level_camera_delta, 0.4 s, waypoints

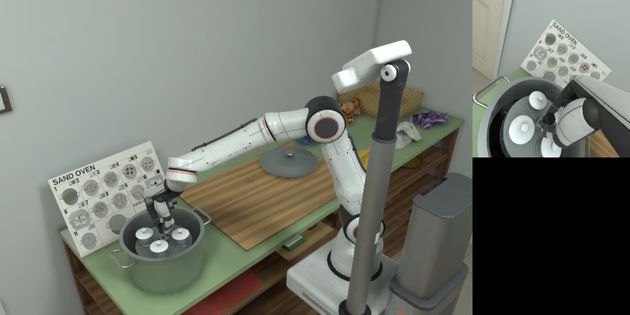R -264 924 1115, 3 100 -3, -68 5 73, 8, tips 22 46 176, 22 87 178, 9 64 89, -14 60 80, -31 59 72. Base. Camera 1110, -1 51 86, 100 2 0

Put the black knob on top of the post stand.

R499517504494500495492t501511497i502490497m500500500r499500500l501500500 B500500500
